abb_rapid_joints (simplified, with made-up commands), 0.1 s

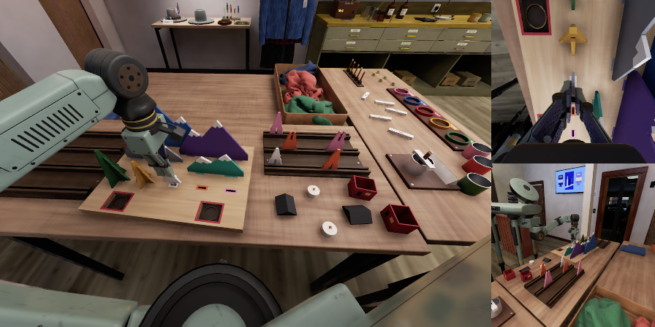R joints -70 107 68 119 65 100 66, 606 43 947, 0 0 -100, 86 -51 0, 5. Torso joints 579. Base. Camera 229 -31 1309, 63 -27 -73, -39 -92 0
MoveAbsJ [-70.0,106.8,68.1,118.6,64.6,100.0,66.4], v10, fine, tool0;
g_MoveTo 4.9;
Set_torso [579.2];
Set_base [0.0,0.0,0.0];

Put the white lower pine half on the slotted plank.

MoveAbsJ [-70.0,106.4,68.6,118.7,65.1,99.7,66.5], v20, fine, tool0;
g_MoveTo 0.0;
